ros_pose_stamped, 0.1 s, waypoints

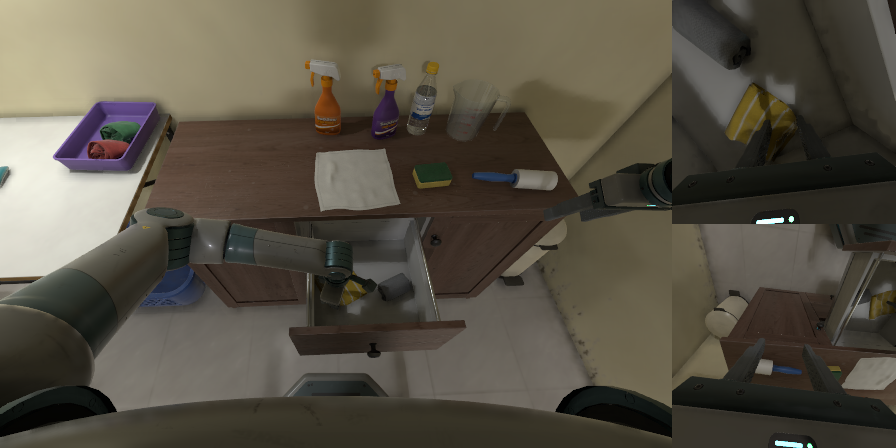R 486 -488 940, 36 6 -93, -2 100 6, 70. L 432 -6 605, 5 -1 -100, -95 30 -5, 47. Base. Head 0 56. Camera 125 -3 1443, 56 0 -83, 0 -100 0
right_pose: {position: {x: 0.4860, y: -0.4882, z: 0.9401}, orientation: {x: -0.003, y: 0.982, z: 0.032, w: 0.184}}
right_gripper: {position: 0.0699}
left_pose: {position: {x: 0.4318, y: -0.0065, z: 0.6052}, orientation: {x: -0.590, y: 0.807, z: -0.019, w: 0.015}}
left_gripper: {position: 0.0467}
base: {forward: 0.0000, left: 0.0000, turn_left: 0.000}
head: {pan: 0.000, tilt: 0.977}

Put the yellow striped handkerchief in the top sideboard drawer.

right_pose: {position: {x: 0.4861, y: -0.4880, z: 0.9402}, orientation: {x: -0.003, y: 0.981, z: 0.033, w: 0.189}}
left_pose: {position: {x: 0.4259, y: -0.0049, z: 0.6064}, orientation: {x: -0.591, y: 0.807, z: -0.004, w: 0.003}}
left_gripper: {position: 0.0463}
base: {forward: 0.0006, left: -0.0004, turn_left: -0.001}
head: {pan: 0.003, tilt: 0.975}
